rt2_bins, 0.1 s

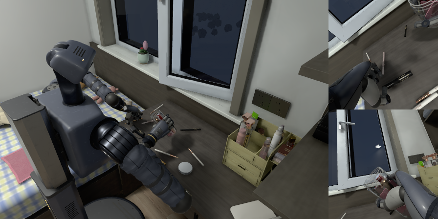R 470 -54 141, 80 53 -28, 56 -50 66, 36, tips 15 22 125, 20 82 128, 4 63 126, -12 73 121, -28 82 109. L 424 138 48, -1 -10 -99, -99 11 0, 17, tips 17 -24 106, 17 -69 107, 7 -44 74, -10 -40 66, -21 -39 59. Base. Camera -226 -704 880, 60 55 -57, 68 -74 0

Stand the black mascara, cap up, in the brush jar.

0 128 128 128 128 128 128 200 128 128 128 128 128 128 128 128 128 128 128 128 128 128 128 128 128 119 128 128 127 210 128 128 128 128 128 128 128 128 128 128 128 128 128 128 128 128 128 128
